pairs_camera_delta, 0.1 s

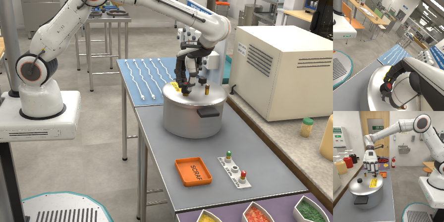R 78 -104 1325, -5 89 46, -43 -43 79, 27, tips 22 40 176, 34 88 178, 9 89 178, -14 57 90, -30 56 81. Base. Camera 735, 5 -89 -46

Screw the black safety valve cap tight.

position x=+1 y=-1 z=+0 rotation rx=-0.6 ry=+9.2 rz=+4.5 grip=-15 thumb thumb_x=+1 thumb_y=+16 thumb_z=-4 index index_x=-1 index_y=-8 index_z=-3 middle middle_x=+0 middle_y=-9 middle_z=-3 ring ring_x=+0 ring_y=+1 ring_z=-4 little little_x=+1 little_y=+1 little_z=-3
